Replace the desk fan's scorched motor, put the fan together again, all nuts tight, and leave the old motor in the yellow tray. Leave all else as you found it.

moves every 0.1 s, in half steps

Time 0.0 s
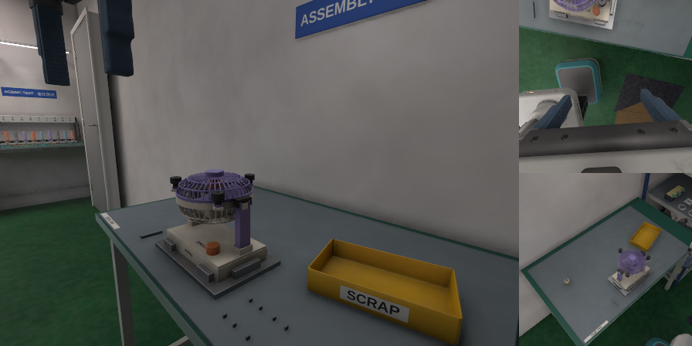C510 R457489315501600500584500446110e365428309

hold
B504500500
B515500500
B528500500
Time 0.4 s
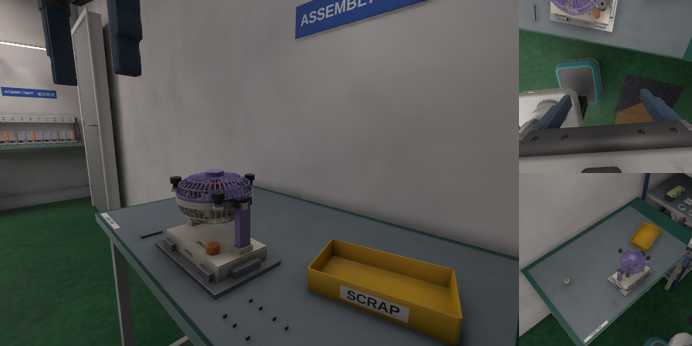C510 R459489318501600501584500446110e366428311

B535500500
B535500499
B528500499
B515500499
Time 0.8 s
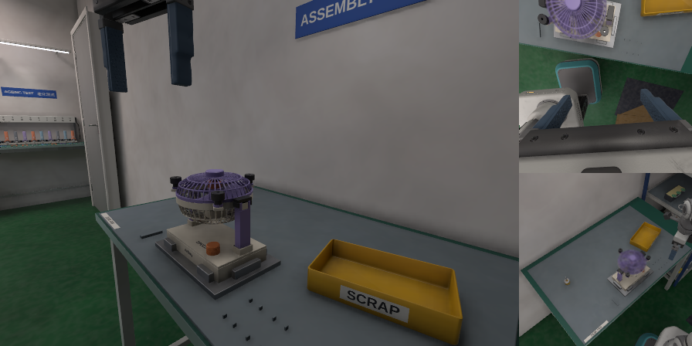C510 R467489330500600500584500446110e374428322

hold
hold
hold
hold
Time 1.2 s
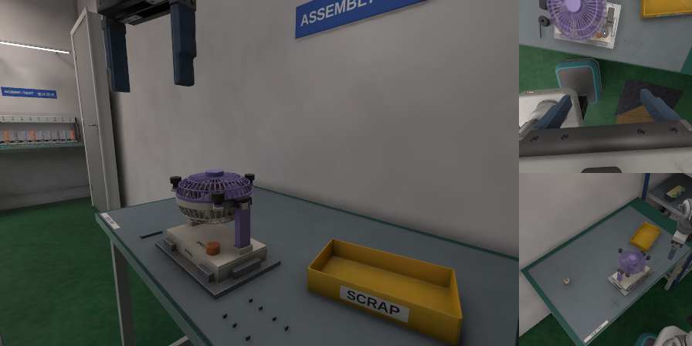C510 R467489330501600500584500446110e375428323

hold
R506508528500504500460 B500500500
R515520563499508502460
R526532600499512502460
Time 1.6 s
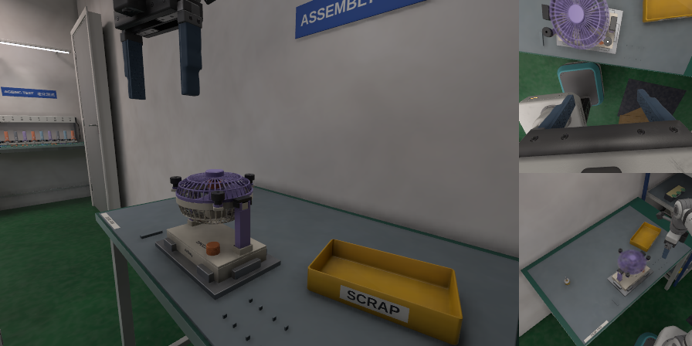C510 R469492338500600500582500442095e377428324

R530538621500514500460
R530540632500516500460
R531540630500516500500
R526534608501514498500
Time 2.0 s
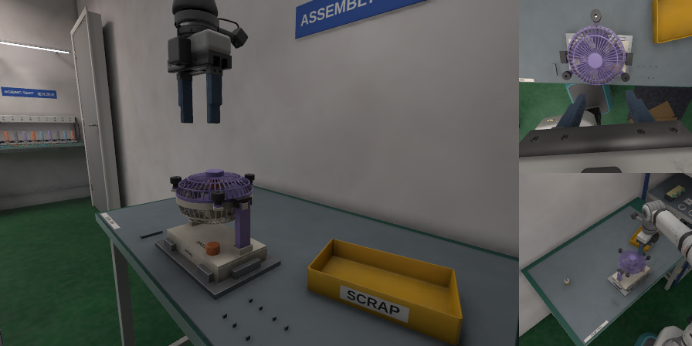C510 R475500365499600499575500434059e389430330

R519526579503510499500
R509512541503506499500
hold
R500500500
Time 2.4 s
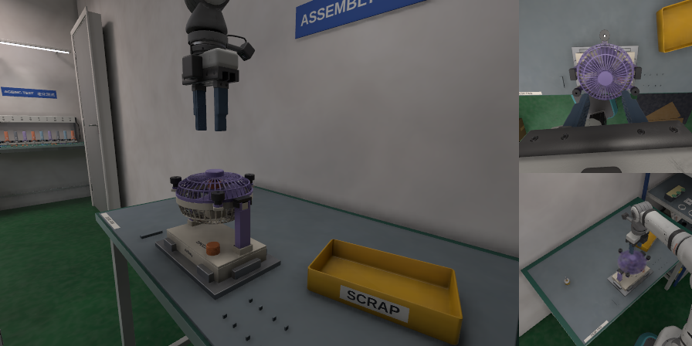C510 R477502372500600500572500431050e394431334

hold
R503500503500502500480
R517500516500514500500
R537504531500528500500
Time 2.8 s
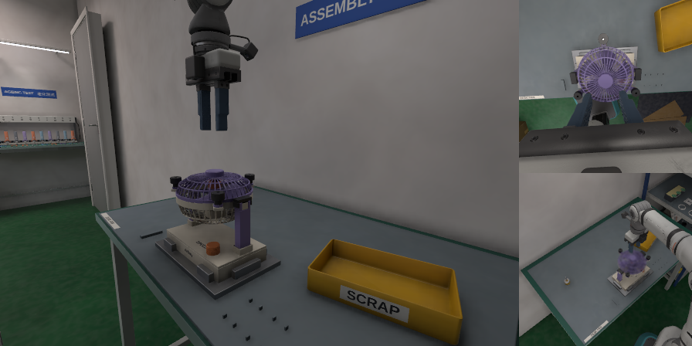C510 R479502375500600500567500426038e396432335

R562516550500546500500
R572530560500560500500
R569556559500566500500
R554574548500564500500
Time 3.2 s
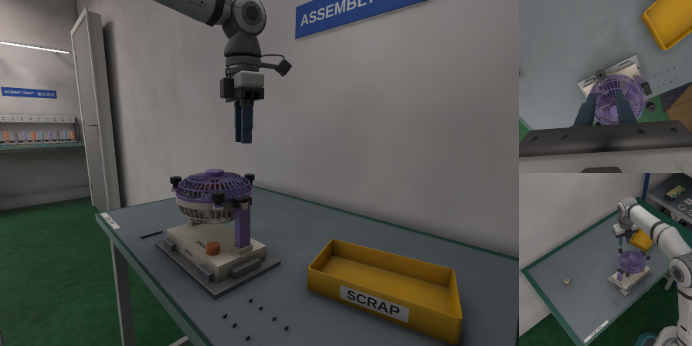C510 R493511386499600500531500405030e410438343

R532572528501552498500
R514558512501536498500
R502530501501520498500
R500510500
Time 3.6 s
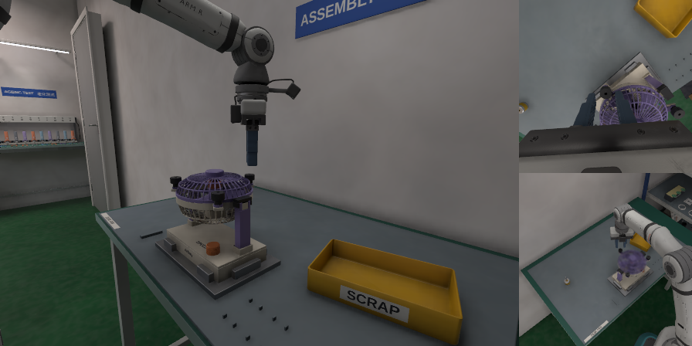C510 R496521389500600500508500400030e416442347

hold
hold
R501514498
R501526498
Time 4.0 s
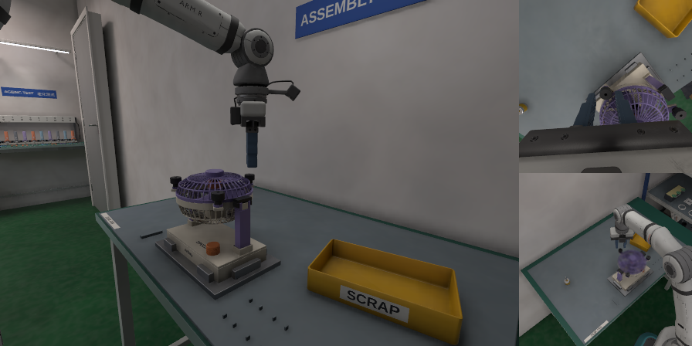C510 R496523389500600500508500400030e416442347

R500532500
R500530500
R500522500
R500512500500500500480
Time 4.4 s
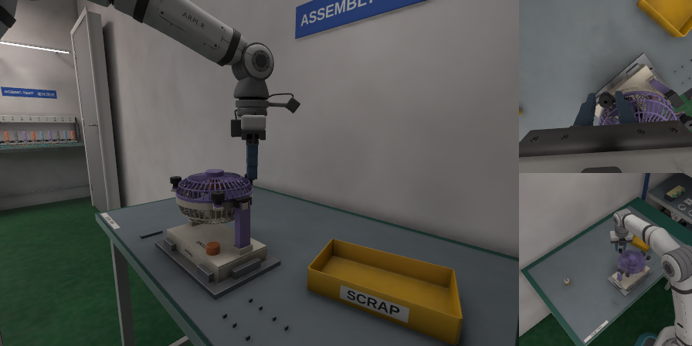C510 R496528389500600500508500400030e418443348

hold
hold
hold
hold
hold
